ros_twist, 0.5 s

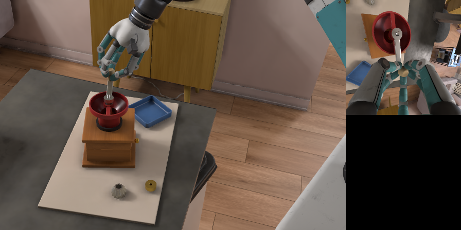R 739 -13 204, 24 43 -87, 95 -28 13, 18, tips 0 -18 146, 16 -5 145, 10 13 145, -10 14 145, -17 -5 145. Camera 68 660 868, 43 -63 -65, -78 -62 7

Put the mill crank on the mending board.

twist: {linear: {x: -0.003, y: 0.003, z: 0.058}, angular: {x: -0.13, y: -0.12, z: 0.00}}
gripper: {position: 0.003}
thumb: {thumb_x: 0.000, thumb_y: 0.000, thumb_z: 0.000}
index: {index_x: 0.000, index_y: 0.000, index_z: 0.000}
middle: {middle_x: 0.000, middle_y: 0.000, middle_z: 0.000}
ring: {ring_x: 0.000, ring_y: 0.000, ring_z: 0.000}
little: {little_x: -0.001, little_y: -0.001, little_z: 0.002}
